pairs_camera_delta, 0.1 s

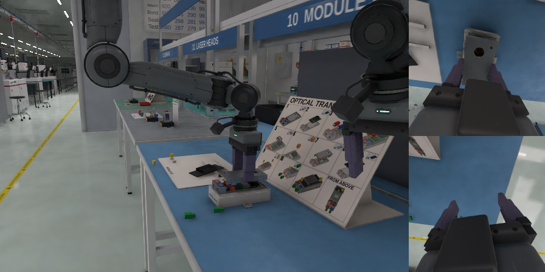R 275 57 434, 23 92 33, 62 12 -77, 94. L 105 102 819, -1 98 21, 32 20 -93, 57. Base. Camera 341, 0 -98 -21

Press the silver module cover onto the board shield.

R: position x=+0 y=+0 z=+0 | L: position x=+0 y=+0 z=+0 grip=-14 | base forward=+0 left=+0 turn_left=+0.0
